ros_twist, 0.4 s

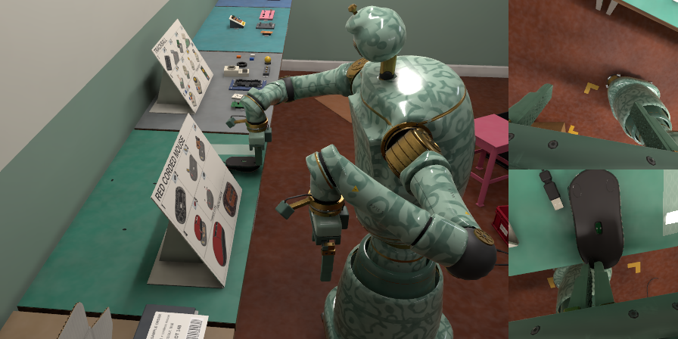R 439 -180 51, -5 -4 -100, -9 -100 4, 6. L 339 441 197, 0 0 -100, 0 -100 0, 110. Base. Camera 502 1223 903, -3 -85 -53, -100 4 -1

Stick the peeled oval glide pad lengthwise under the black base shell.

right_twist: {linear: {x: -0.001, y: 0.000, z: -0.003}, angular: {x: 0.00, y: 0.00, z: 0.00}}
right_gripper: {position: 0.006}
left_twist: {linear: {x: 0.000, y: 0.000, z: 0.000}, angular: {x: 0.00, y: 0.00, z: 0.00}}
left_gripper: {position: 0.110}
cmd_vel: {linear: {x: 0.000, y: 0.000}, angular: {z: 0.000}}
